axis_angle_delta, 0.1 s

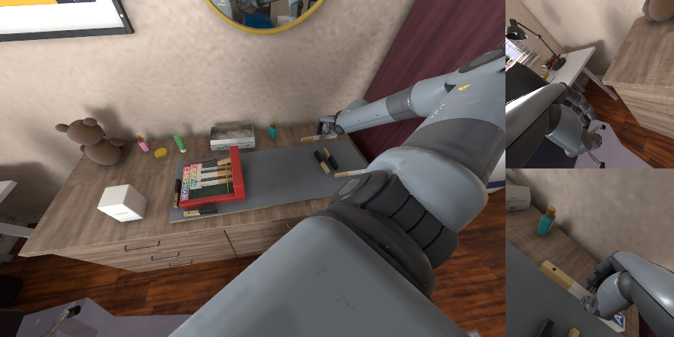R 411 -711 93, 1 2 -100, 92 -40 0, 7, tips 17 36 123, 25 60 125, 6 59 124, -14 42 56. L 440 453 175, 1 -1 -100, -90 -43 -1, 23, tips 17 -27 124, 25 -67 125, 6 -67 125, -14 -68 121. Base. Head -38 52. Camera 110 -81 649, 49 -36 -79, -61 -79 -2

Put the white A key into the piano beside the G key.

right position: 0.0 1.5 2.1; rotation: 0.01 -0.10 0.99 4.9; gripper: 0.0; thumb: 0.3 2.2 -0.8; index: -0.1 -1.2 -0.4; middle: 0.0 -1.1 -0.5; ring: 0.0 0.0 0.0
left position: 0.0 0.0 0.0; gripper: 2.3; thumb: 0.0 0.0 0.0; index: 0.0 0.0 0.0; middle: 0.0 0.0 0.0; ring: 0.0 0.0 0.0
base: 0.0 0.0 0.0
